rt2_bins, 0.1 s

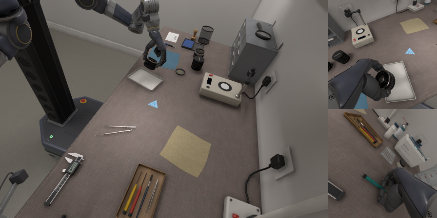R 495 -646 -3, 1 -10 -99, 100 8 0, 0, tips 18 35 106, 19 54 107, 7 45 63, -10 43 56, -22 42 51. L 475 107 87, -23 -35 -91, -97 1 24, 55, tips 15 -14 125, 24 -84 125, 6 -85 125, -10 -43 55, -22 -42 51. Camera 685 -605 596, -8 65 -75, 94 30 16

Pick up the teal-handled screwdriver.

0 129 132 128 134 128 125 255 128 128 128 128 128 128 128 128 128 128 128 128 128 128 128 128 128 128 128 128 128 148 128 128 128 128 128 128 128 128 128 128 128 128 128 128 128
